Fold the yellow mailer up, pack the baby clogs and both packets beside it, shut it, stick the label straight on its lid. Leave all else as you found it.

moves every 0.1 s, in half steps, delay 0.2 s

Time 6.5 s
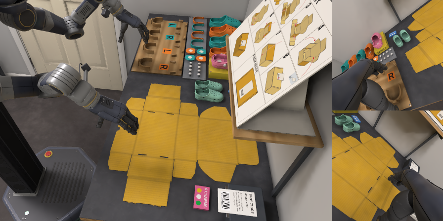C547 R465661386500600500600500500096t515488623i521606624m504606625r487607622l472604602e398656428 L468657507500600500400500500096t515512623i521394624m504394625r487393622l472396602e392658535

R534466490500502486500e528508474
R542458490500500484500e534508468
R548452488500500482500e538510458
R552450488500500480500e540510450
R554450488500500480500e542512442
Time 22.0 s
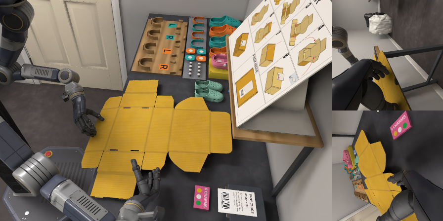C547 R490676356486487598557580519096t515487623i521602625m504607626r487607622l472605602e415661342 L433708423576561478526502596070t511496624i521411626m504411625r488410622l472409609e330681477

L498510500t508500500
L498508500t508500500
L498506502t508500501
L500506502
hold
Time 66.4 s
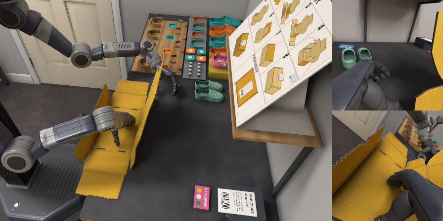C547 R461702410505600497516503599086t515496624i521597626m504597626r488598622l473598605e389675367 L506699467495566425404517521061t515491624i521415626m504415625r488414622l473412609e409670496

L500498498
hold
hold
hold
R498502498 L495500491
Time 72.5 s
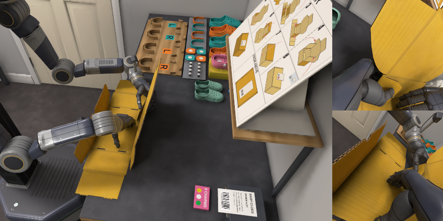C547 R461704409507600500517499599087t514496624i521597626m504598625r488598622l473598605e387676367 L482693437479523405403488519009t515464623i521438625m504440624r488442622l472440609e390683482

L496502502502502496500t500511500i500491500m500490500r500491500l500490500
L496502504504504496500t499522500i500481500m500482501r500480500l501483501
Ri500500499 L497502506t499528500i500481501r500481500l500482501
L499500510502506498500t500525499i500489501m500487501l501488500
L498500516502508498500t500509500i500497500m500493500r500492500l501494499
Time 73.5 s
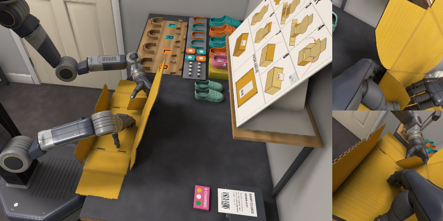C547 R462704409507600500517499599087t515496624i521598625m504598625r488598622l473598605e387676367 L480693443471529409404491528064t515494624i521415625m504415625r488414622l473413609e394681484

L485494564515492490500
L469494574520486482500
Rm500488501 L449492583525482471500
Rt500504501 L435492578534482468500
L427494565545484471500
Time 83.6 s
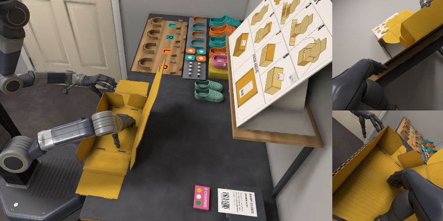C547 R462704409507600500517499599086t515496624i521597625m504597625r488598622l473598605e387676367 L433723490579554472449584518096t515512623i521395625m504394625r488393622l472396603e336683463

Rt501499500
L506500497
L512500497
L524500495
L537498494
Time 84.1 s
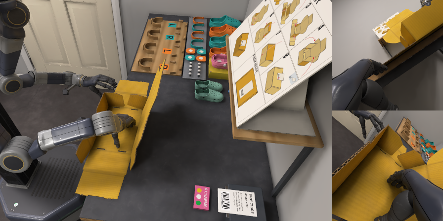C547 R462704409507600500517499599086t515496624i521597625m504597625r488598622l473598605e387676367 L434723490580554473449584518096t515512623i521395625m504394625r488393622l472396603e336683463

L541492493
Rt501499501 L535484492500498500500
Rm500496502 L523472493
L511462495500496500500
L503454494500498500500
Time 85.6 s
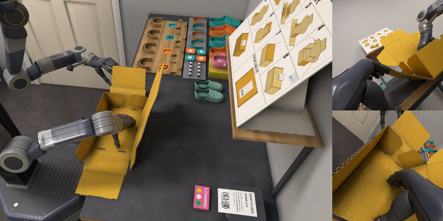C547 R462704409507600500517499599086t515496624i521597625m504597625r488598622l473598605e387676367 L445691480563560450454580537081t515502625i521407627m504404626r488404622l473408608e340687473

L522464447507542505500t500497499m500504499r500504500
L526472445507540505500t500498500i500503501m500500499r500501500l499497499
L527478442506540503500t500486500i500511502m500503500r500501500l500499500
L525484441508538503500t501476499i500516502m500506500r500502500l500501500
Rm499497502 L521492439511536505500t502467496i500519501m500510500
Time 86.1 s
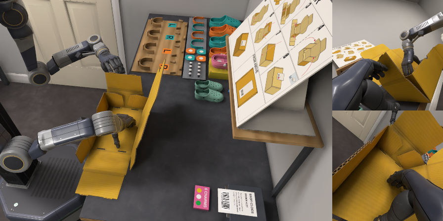C547 R462704409507600500517499599087t515496624i521597625m504597625r488598622l473598605e387676367 L449681466536566434469575558077t515496624i521400626m504409625r488409622l472408608e358690486

L517498440515534504500t502474494i500517499m500511499r500503500l500502501
L515502442518532500500t499519501i501499498m500498500
L514506446521524493500i501494497
L511508454526514481500i501489498
L508510463533506470500t499506500i501496499m500501500r500503500l500503500
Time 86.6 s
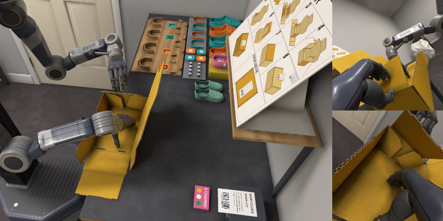C547 R462704409507600500517499599087t515496624i521597625m504597625r488598622l473598605e387676367 L454680450513575435489566574043t516477624i521420626m504417625r488412622l472410609e377687494

Rt500501500 L505512471538500463500t500501500i500498500m500501500r500502500l500502500
Rt500501500 L503514477534496466500
Rt501500500 L502516484527496477500
Rt501500500 L503512490519498490500i501500501
Li501501501
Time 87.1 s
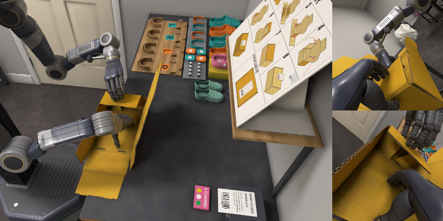C547 R462704409507600500517499599086t515496624i521597625m504597625r488598622l473598605e387676367 L456683443533584458506542590063t515492625i521413624m504415625r488414622l472413609e379687493

hold
Li501503501r500503500l500502500
Lt500495500i500505501m500501500r500506500l500505500
R495518495t501496500i500503500m500501501r500503500l500503499 Lt500492500i500507501m500502500
R493512495m500502502 L502510498502498500500t500491500
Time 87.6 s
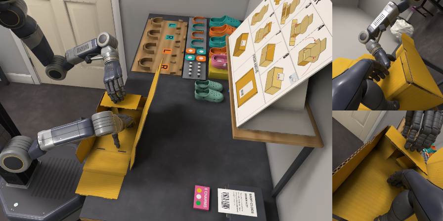C547 R462704409507600500517499599086t515496624i521597625m504597625r488598622l473598605e387676367 L456683443536585462507538592064t515492625i521413625m504415625r488416622l472414609e379687493

R488500487497506508500t500496500m500502502 Lm500502500l500501500
R481488476506512513500m501502501 Lt500494500
R475478461516522518500t500501500 Lt500496500i500506500
R471474443525534525500m501500499 Lt500498500i500506500m500499500
R467478429530542529500t500501500m500500499 L498506498t500499500i500505500
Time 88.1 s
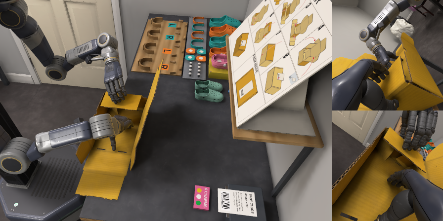C547 R459702405500600503524497597094t515491624i521601625m504601627r487601622l472601604e386677366 L457683443536585463507537592060t515490625i521412626m504417625r488420622l472418609e379687493

R469482423534544528500m500500499 Lt501500500
R472486419531546526500 Lt501500500i501504500
R477490412529550523500 Lt501500500m500499500
R483494407524554519500 Li501503500
R485496407522556518500
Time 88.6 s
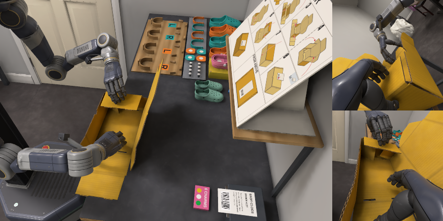C547 R450696386484592535563482576093t515493624i521601625m504601626r487601622l472601604e376681363 L457683443536585463507537593062t514491625i520413625m504416625r488420622l472418609e379687493

R495498406522558518500
R509500404524556515500
R530504412526550513500t500503501i500497501r500498500l500498501
R554506425523542511500t500508502i500495501m500499500
R571506451517530506500t500502501i500498501m500500499
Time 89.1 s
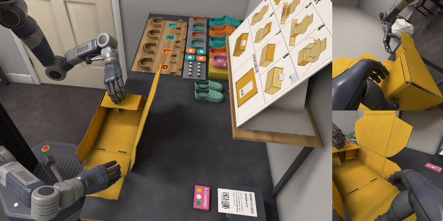C547 R450695362497579561594482528093t515493624i521600625m504601626r487601622l472601604e369684363 L457683443536585463507537593062t515492625i520412625m504415625r488420622l472418609e379687493

R579502485508516501500t500506501i500497501m500499500
R575500519504500496500t499498499i500501500r500497500l500498501
R562500547501486488500t500502500i500498500m500498500
R544502565498478482500t500507501i500495500m500497500
R527504575498476482500t500499499i500500499m500497500
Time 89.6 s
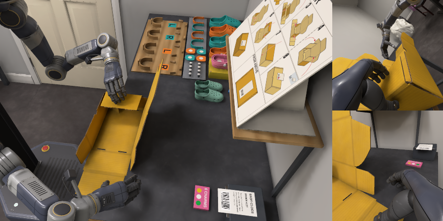C547 R470696356506570571598482511085t515498625i521597626m504600625r488598622l472598606e378678358 L457683443536585463507537593063t515492625i520413625m504415625r488420622l472418609e379687493

R515504577500482486500t500500499i500501500m500499500
R507504572501490490500t500506500i500498500m500497500
R503504556t500498500i500499500m500499500
R499504538t500496499i500501499
R499502522 Lr500501500l500501500
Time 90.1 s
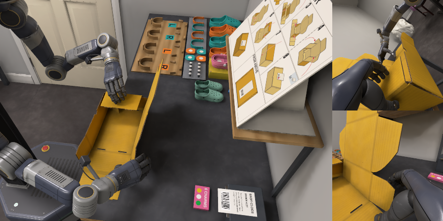C547 R475697375503570571592470526076t515503625i521593626m504596625r488597622l472597606e382677362 L457683443536585463507537593063t515492625i520412625m504415625r488420622l472418609e379687493

hold
Ri500501500
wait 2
R498504500500500498500t500499500i500501500m500501500r500501500l500501500
R498510500
R496518498502500496500m500501500
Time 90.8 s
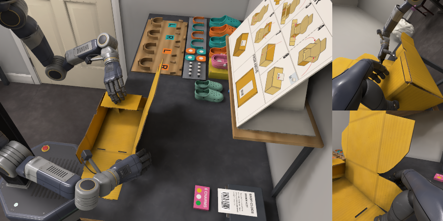C547 R476698379503570571592470526084t515498624i521596625m504596625r488597622l472597606e381679365 L457683443536585463507537593063t515492625i520412625m504415625r488421622l472419609e378687493

R494522499501500492500t500505500i500495500m500496500r500496500l500496502
R492524501499496490500t499506500i500494500m500495500
R491526507499492488500t496505500i500494500m500495500r500496500
R491522511498486484500t493504500m500499500r500496500
R488518514498480482500t493499500i500499500m500498500 Li501504500
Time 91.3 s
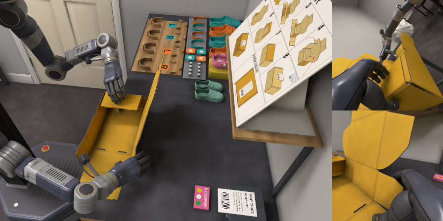C547 R475701378506570571590465527077t522502624i521593625m504593625r488594622l473593608e380679365 L457683443537585463507537593063t515492625i520413625m504415625r488421622l472419609e379687493

R488518514498478480500t491495500
R485516512496478480500t489497500i500499500m500496500r500497500l500497501
R486516514496480480500t489501500i500497500m500499500r500494500l500495501
R488518514496484482500t490505500i500495500m500499500
R489518511496488484500t491505500i500494500
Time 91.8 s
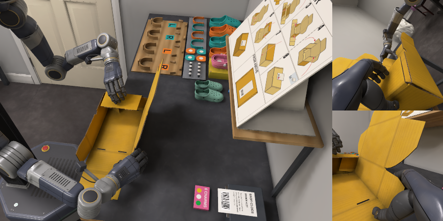C547 R473701379504571571578453542062t526513624i521590625m504590625r488590622l473591609e384677363 L457683443537585463507537593063t515492625i520413625m504415625r488421622l472419609e379687493

R489518511496490484500t490498501i500494501m500497500r500501500l499504499
R489514509494492485500t491493501i500496500m500496500
R487514510494492485500t490490501m500497500
R487516512495492489500t490489501i502497500
R491516509497494490500t490487502
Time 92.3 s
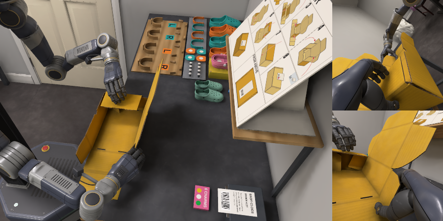C547 R471702380506572569567446551050t526522623i518588625m504587625r488586622l473587610e384676362 L457684443536585463507537593063t515492625i520413625m504415625r488421622l472419609e379687493

R493516509 Li500501500
R495516509t492485502 Lt501499500
hold
Ri501500501
L500500500
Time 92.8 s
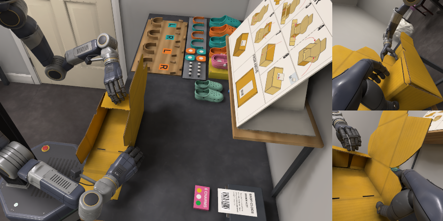C547 R470702380508573568562443554046t523524623i520585625m504585625r488587622l472588610e384677362 L456684443536586464507537593062t514493624i521416625m504415625r488421622l472419609e378687493

Ri501500500
L500504500502500500500t501494500i500502500m500501500
L498512498506500497500t501489500i500505501m500503500
L498522498510500497500t502481499i500509500m500505500
L498534498514500496500t503477497i500512499m500505499
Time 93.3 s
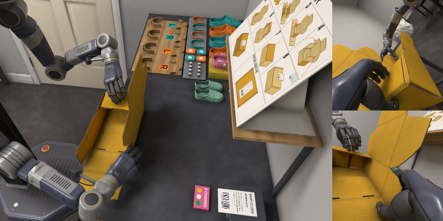C547 R470702380509573568561443554046t523524623i520585625m504585625r488587622l472588610e384677362 L457684443536586464507536593062t514493624i521416625m504416625r488421622l472419609e378687493

Rt492492501i501497500m500499500r500492500l500492500 L498544496518502496500t504469494i500514498m500506499
L497548494522502497500t506471494i500513498m500505499
L495548495522502497500t507467492i500517497m500510499r500502500l500502500
L495546493520502498500t508470492i500515497m500510499r500509500l500509500
L493538493516502500500t507472492i500511498m500510499r500511500l500511500
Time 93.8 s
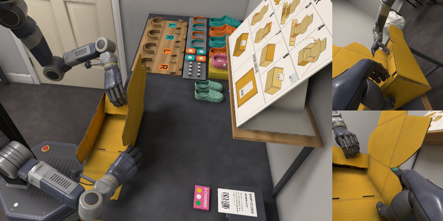C547 R470702381509573568562443554045t522525623i520584625m504585625r488581622l473581610e384676362 L457692445540589477507522597038t510479623i520428624m504424624r488421622l472419609e376687492

L495528493512502501500t507474492i500509498m500508499r500510500l500510500
L495520493t507475491i500507498m500506499r500507500l500507500
L495514491i500506499m500504500r500505500l500505500
L495512491t507477492m500502500
hold
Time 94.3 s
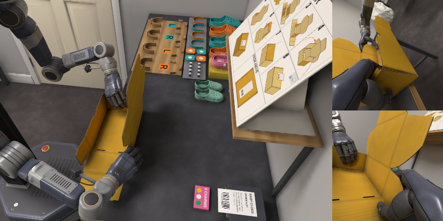C547 R470702381509573568562442554044t521525622i520584625m504585625r488579622l472580610e384676362 L457698447542590490507508599011t510466621i521443622m504438623r488433622l472432609e375688492

L495512489
hold
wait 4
L497512488498502502500
L497512490494502503500
L497512492488504503500
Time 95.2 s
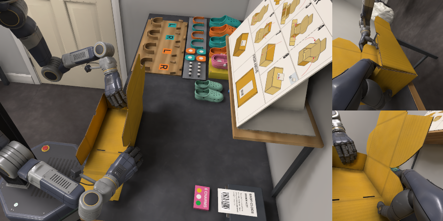C547 R470702380509573568562442554044t521525622i520584625m504585625r488579622l472580610e384676362 L457699447542590489507508599008t510465621i521443622m504440623r488436622l472435609e375688492

L495510493485504506500
L495510493483502506500
L497510492482502504500
L497510492484502504500
L497508492490502503500t508482493l500502500
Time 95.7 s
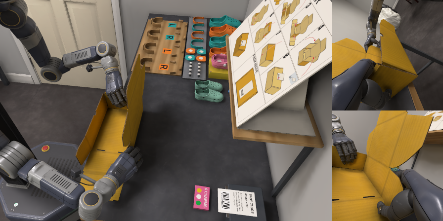C547 R470702380509573568562442554044t521525622i520584625m504585625r488579622l472580610e384677362 L457699448540589479507520598006t510463620i521443623m504439623r488436622l472434609e374688492

Li500506497m500501499
L497508490502502502500
L495508491508502501500
L495510491514502498500
L495510491516502498500l500502499
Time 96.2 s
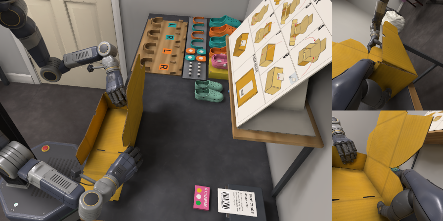C547 R470702380509573568562442554044t521525622i520584625m504585625r488579622l472580610e384677362 L457699448540588475507524597005t510462620i521443622m504439622r488436622l472434610e373688492

L497510490518502500500i499506498l500501500
L497510490516502500500t508480493i499511497m500506500r500505500l501503500
L495510493510502501500l501502500
L495510493506502501500t507480492l500502500
Lt508479491r500505498l500502500
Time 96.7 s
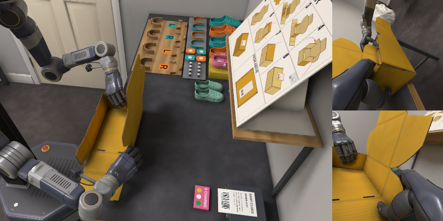C547 R470702380509573568562442554044t521525622i520584625m504585625r488579622l472580610e384677362 L457699448542590488508510599004t511461620i521443623m504441623r488439622l473437609e375688492

L497512494t508478491r500505498
Lm500503498l500502500
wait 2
L498512496496500502500l500502500
L498510496490500503500
L498510496486502504500
L498510498484502504500t508477490l500501499
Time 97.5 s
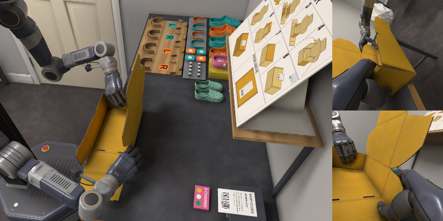C547 R470702380509573568562442554044t521526622i520584625m504585625r488579622l472580610e384677362 L457699448542590488508509599004t510462621i520444623m504442623r487441622l472439610e375688492

L498510498482500504500
L498510498482500504500l500503499
L498508498486500504500
Lt508478491
L500508496498500502500
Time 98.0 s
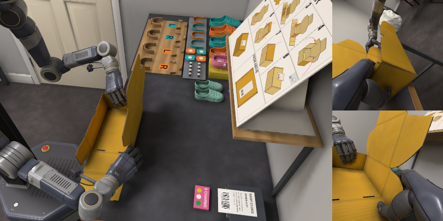C547 R470702380509573568562442554044t521526622i520584625m504585625r488579622l472580610e384677362 L457699448540588476508523597003t510461621i520444623m504441623r487440622l473436610e373688492

L499508494504500502500t509478491
L497510494512500499500
L497510494516500498500
L497510494516498500500
L497510494514498500500
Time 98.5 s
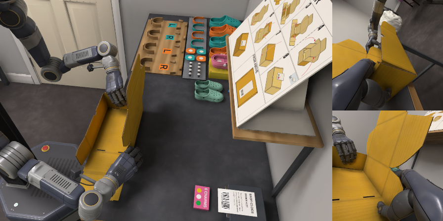C547 R470702380509573568562442554044t521526622i520584625m504585625r488579622l472580610e384677362 L457699448540589478508520598003t510461621i520444623m504441623r487440622l473436610e374688492

L497512494512500501500e503498508
hold
hold
Lt508478490i500510495
hold
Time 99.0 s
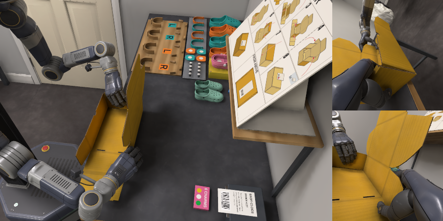C547 R470702380509573568562442554044t521526622i520584625m504585625r488579622l472580610e384676362 L457699448542590489508509599004t510461621i520444623m504442623r487441622l472439609e375688493

hold
Lt504488496i499505498m500502499r500502499l500501500
L497512494t500501500i499500500m500501500r500501500l500501500
Lt500502500i500499500m500498500r500498500l500498500
Lt501502500i500497500m500497500r500497500l500497500
L500504498500500500500i500497500m500496500r500496500l500496500
Rt494482502i501502500m500501500r500508500l500508500
hold
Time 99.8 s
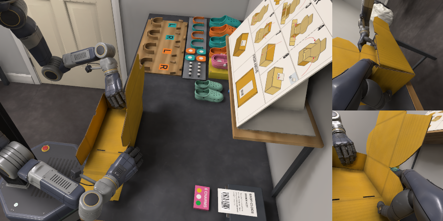C547 R470702380509573568561442554043t522526622i520584625m504585625r488579622l472580610e384677362 L457700447541591489508509599010t509466622i521442623m504440623r487439622l472437609e375688493

Rl500502500 L500500498m500501500
Rl500501499 L500500496i501501500m500501500
Rt494492502i500496500m500498500r500491500l500492499 L499500494
Lt502496499
hold
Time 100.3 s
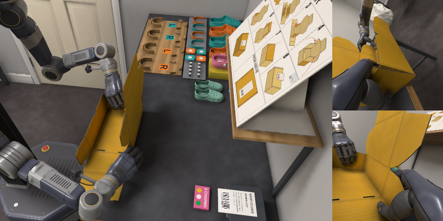C547 R470702381509573568561442554045t521525622i521585625m504585625r488586622l472586610e384676362 L457700447541591489508509599014t509468622i521439623m504438623r487436622l472435609e375688493

Lt506503502i500494502m500500502r500505500l500505500
L498502498t505504502r500506500
Lm500496502r500502500l500501500
Lt503488498i499505499m500500499
Lt503475492i499512496m500504498
